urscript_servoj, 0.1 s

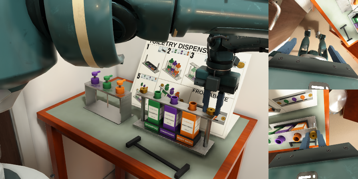R joints 39 86 -58 106 -98 72 47, 360 -458 905, 1 0 -100, -46 -89 -1, 25. L joints 167 9 -138 129 -20 50 -126, 280 73 1136, 0 0 -100, 0 -100 0, 110. Torso joints 452. Base. Camera -291 -303 1257, 90 10 -42, 12 -99 1
servoj([0.6785, 1.5041, -1.0067, 1.8440, -1.7127, 1.2628, 0.8234]) # right
rq_move(198) # right
servoj([2.9182, 0.1598, -2.4028, 2.2456, -0.3541, 0.8652, -2.1933]) # left
rq_move(0) # left
set_torso([0.452])
set_base([0.000, 0.000, 0.0000])

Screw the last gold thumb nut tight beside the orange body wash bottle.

servoj([0.6671, 1.5033, -0.9947, 1.8416, -1.7078, 1.2724, 1.2993]) # right
rq_move(208) # right
servoj([2.9191, 0.1603, -2.4026, 2.2470, -0.3541, 0.8646, -2.1929]) # left
set_base([0.000, 0.000, -0.0001])
